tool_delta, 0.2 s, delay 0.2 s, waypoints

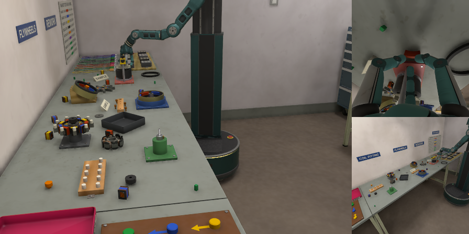R -365 480 2373, -9 98 -19, 92 1 -39, 24, tips 0 -21 152, 18 10 153, -18 10 152. Base. Camera 1321, -1 34 94, 100 2 0

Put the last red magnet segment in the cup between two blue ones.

R504500520501500500499t500500500i500500500m500500501 B500500500
